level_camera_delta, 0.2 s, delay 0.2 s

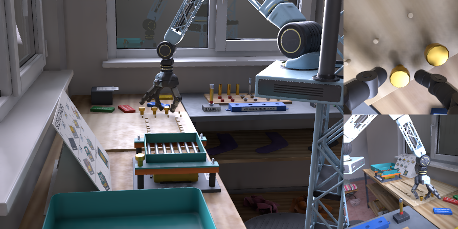R -22 582 2154, 0 100 0, -85 0 53, 40, tips 0 -32 175, 30 125 157, 0 31 178, -30 125 157. Base. Camera 627, 0 28 96, 100 0 0

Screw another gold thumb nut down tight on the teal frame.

R501500500500500500483t500509500i500501500m500490500r500500500 B500500500
